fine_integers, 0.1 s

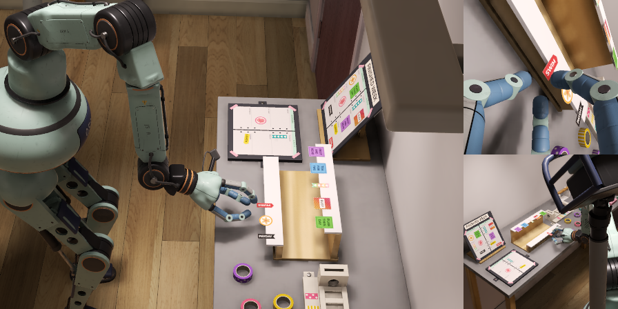R 504 -311 64, 89 0 -45, 23 -87 44, 24, tips 0 -20 147, 18 10 147, -17 10 147. Base. Camera 421 -1556 1467, 2 71 -70, 100 0 4
50357,-31110,6384,23873,6390,14674,2367,0,-1959,14691,1751,1032,14674,-1707,961,14679,0,0,0

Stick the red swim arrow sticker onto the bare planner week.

51782,-31006,6000,23770,6357,14765,1245,0,-1383,14689,1362,740,14671,-1213,763,14675,5,3,0
